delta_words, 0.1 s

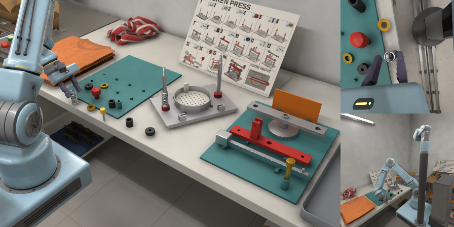R -365 684 1060, 46 82 -35, -62 0 -79, 35. Base. Camera 1580, -1 59 81, 100 2 0

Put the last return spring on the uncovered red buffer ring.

R up 1 close 35
